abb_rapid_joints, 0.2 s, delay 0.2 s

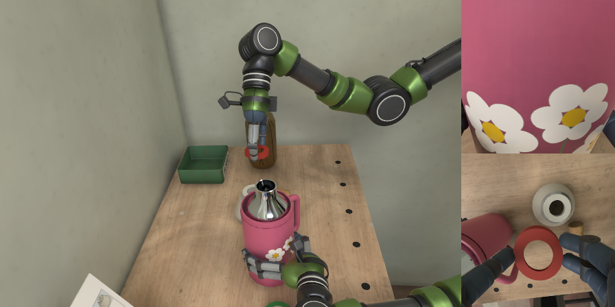R joints -21 56 72 39 -107 123, 678 73 254, 7 0 -100, 8 -100 0, 44, tips 0 -31 145, 12 29 146, -12 30 147. L joints 24 14 81 83 -108 10, 628 208 79, 72 -67 -18, -69 -73 0, 104, tips 0 59 145, 12 -62 146, -12 -62 146. Torso joints 618. Camera 507 735 686, 28 -79 -54, -96 -26 -11
T_ROB_R: MoveAbsJ [-20.8,55.6,72.1,38.9,-106.6,123.1], vmax, fine, tool0;
T_ROB_R: g_MoveTo 44.0;
T_ROB_R: Set_thumb [0.0,-31.5,145.1];
T_ROB_R: Set_index [11.5,28.9,146.4];
T_ROB_R: Set_middle [-11.5,30.4,146.6];
T_ROB_L: MoveAbsJ [23.5,14.2,81.2,83.4,-107.7,9.8], vmax, fine, tool0;
T_ROB_L: g_MoveTo 103.9;
T_ROB_L: Set_thumb [0.0,58.8,145.5];
T_ROB_L: Set_index [11.5,-62.2,146.0];
T_ROB_L: Set_middle [-11.5,-62.3,146.0];
Set_torso [617.8];

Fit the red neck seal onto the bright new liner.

T_ROB_R: MoveAbsJ [-28.2,60.4,72.6,37.9,-108.2,131.7], vmax, fine, tool0;
T_ROB_R: g_MoveTo 41.4;
T_ROB_R: Set_thumb [0.0,-30.5,145.1];
T_ROB_R: Set_index [11.5,27.0,146.0];
T_ROB_R: Set_middle [-11.5,29.2,146.4];
T_ROB_L: MoveAbsJ [23.5,14.3,81.1,83.5,-107.7,10.0], vmax, fine, tool0;
T_ROB_L: g_MoveTo 88.9;
T_ROB_L: Set_thumb [0.0,14.7,141.5];
T_ROB_L: Set_index [11.5,-23.3,146.0];
T_ROB_L: Set_middle [-11.5,-22.3,146.0];
